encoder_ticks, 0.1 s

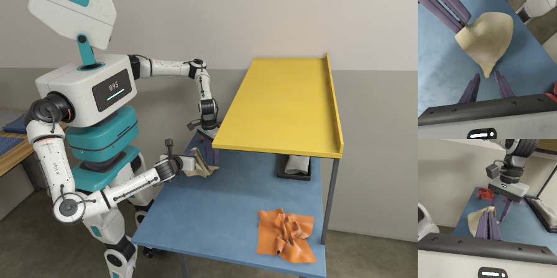R joints 38 32 -60 101 103 -47 -62, 382 84 151, -9 92 -37, 100 10 0, 3. L joints 74 44 -94 105 75 -78 -59, 427 192 62, 0 0 -100, -85 53 0, 44. Torso joints 409. Base. Camera 887 -815 841, -36 77 -52, 92 37 -9
2475,2417,1361,3195,3223,1515,1338,3,2888,2553,978,3245,2897,1155,1377,44,409,0,0,2048

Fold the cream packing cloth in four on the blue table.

2475,2417,1361,3194,3223,1514,1337,0,2884,2551,978,3240,2894,1159,1375,44,409,0,0,2048
